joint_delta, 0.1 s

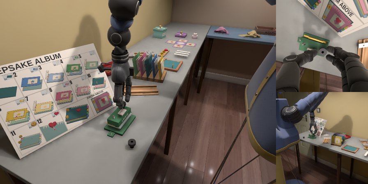R joints 121 7 -129 118 -47 12 -90, 607 49 94, 0 -1 -100, 26 -97 1, 27, tips 0 -25 176, 15 24 178, -15 24 178. Torso joints 661. Base. Camera 303 552 509, 36 -77 -54, -90 -43 1

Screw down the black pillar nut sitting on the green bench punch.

R520484475502534509248501t500500500i500500500m500499500 B500500500
